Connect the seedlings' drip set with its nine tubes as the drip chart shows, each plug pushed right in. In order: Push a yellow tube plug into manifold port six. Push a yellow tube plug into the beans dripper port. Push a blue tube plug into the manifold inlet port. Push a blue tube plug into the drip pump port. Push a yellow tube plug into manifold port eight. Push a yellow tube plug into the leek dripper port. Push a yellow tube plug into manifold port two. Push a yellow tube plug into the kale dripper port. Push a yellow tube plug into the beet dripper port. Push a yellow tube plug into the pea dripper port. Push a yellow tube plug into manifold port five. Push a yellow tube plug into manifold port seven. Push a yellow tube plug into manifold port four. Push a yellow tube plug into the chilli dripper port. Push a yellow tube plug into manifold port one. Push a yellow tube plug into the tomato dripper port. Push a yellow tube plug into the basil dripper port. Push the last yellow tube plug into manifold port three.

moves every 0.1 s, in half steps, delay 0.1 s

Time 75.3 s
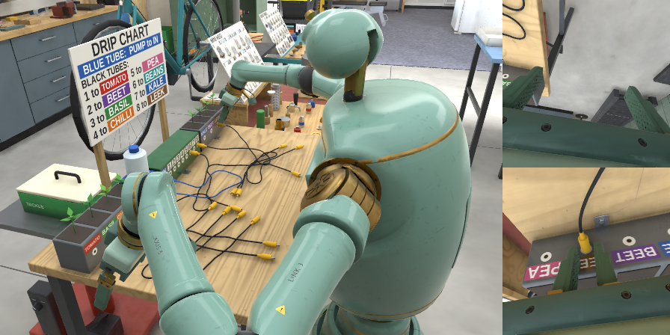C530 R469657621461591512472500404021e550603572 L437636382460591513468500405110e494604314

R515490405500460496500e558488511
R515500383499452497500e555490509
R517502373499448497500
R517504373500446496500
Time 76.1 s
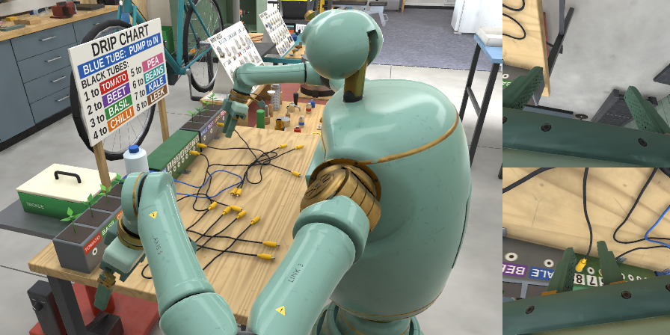C530 R476655574466593487538501407030e567601575 L437636382460591513468500405110e494604315

R518506371499446497500
R517506373501446498500e473500498
R515504372502446496500e458498496
R516504371502446496500
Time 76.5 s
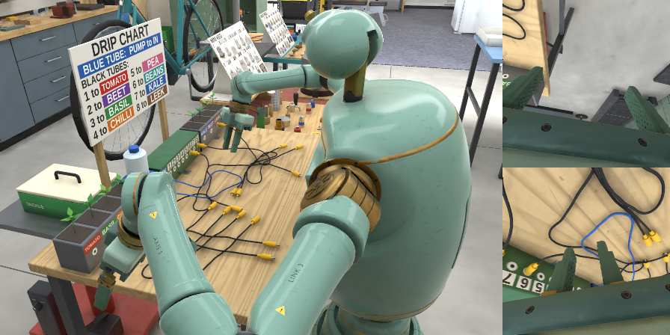C530 R479656546476594477571501430030e564601575 L437636382460591513468500405110e494604315

R518506378501450498500
R516504388501454498500
R514510413501464498500
R509520447500478500500
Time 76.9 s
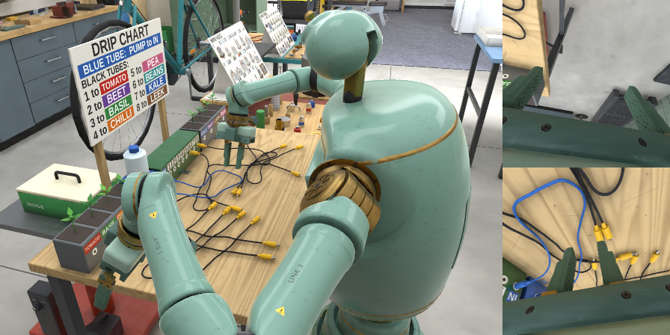C530 R483657520488595472592500461030e552602573 L437636382460591513468500405110e494604315

R504524476498490499500
R501522492498496499500
R501514498
hold
